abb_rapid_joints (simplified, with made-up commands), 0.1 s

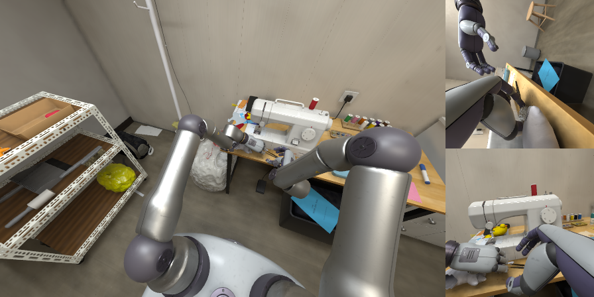R joints -18 48 128 17 -61 25, 567 -66 831, 47 55 -69, 86 -44 25, 57, tips 17 15 137, 26 88 138, 6 89 138, -15 90 134. L joints 1 67 86 -102 -36 -12, 667 1 737, 57 -30 -77, 31 94 -14, 8, tips 15 -31 137, 25 -75 139, 6 -36 98, -11 -31 89. Camera 42 25 1440, 61 21 -76, 33 -94 0
T_ROB_R: MoveAbsJ [-18.2,48.5,128.2,17.0,-60.9,25.2], v10, fine, tool0;
T_ROB_R: g_MoveTo 57.1;
T_ROB_R: Set_thumb [16.9,14.9,136.8];
T_ROB_R: Set_index [25.9,88.4,137.9];
T_ROB_R: Set_middle [5.5,88.6,138.0];
T_ROB_R: Set_ring [-15.3,89.7,133.8];
T_ROB_L: MoveAbsJ [0.6,66.5,86.1,-102.2,-36.1,-12.3], v10, fine, tool0;
T_ROB_L: g_MoveTo 7.8;
T_ROB_L: Set_thumb [14.8,-31.0,136.8];
T_ROB_L: Set_index [24.5,-74.5,138.9];
T_ROB_L: Set_middle [5.5,-36.0,98.4];
T_ROB_L: Set_ring [-10.9,-30.9,88.6];

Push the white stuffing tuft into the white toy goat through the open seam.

T_ROB_R: MoveAbsJ [-18.2,48.5,128.2,17.0,-60.8,25.1], v10, fine, tool0;
T_ROB_R: g_MoveTo 56.9;
T_ROB_R: Set_thumb [17.0,14.6,136.8];
T_ROB_R: Set_index [26.0,89.2,138.4];
T_ROB_R: Set_middle [5.5,88.0,138.0];
T_ROB_R: Set_ring [-15.5,89.9,133.8];
T_ROB_L: MoveAbsJ [0.5,67.0,85.9,-101.6,-35.3,-12.6], v30, fine, tool0;
T_ROB_L: g_MoveTo 0.0;
T_ROB_L: Set_thumb [16.3,-34.9,136.8];
T_ROB_L: Set_index [23.5,-66.0,137.9];
T_ROB_L: Set_middle [5.5,-36.1,98.6];
T_ROB_L: Set_ring [-10.9,-30.9,88.7];
